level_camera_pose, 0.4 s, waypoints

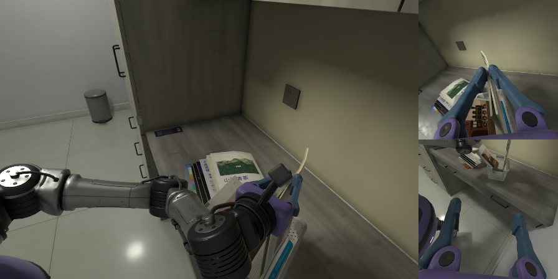R -202 429 -85, 45 44 78, 82 14 -56, 100. L 154 306 316, 68 13 72, 73 -4 -68, 4. Camera 656, 0 56 83, 100 0 0
R450607229545544578582514444100 L539577329568513572573496432004

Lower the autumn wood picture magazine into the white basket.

R449607229546544578582514444100 L534589333569512572573485433000
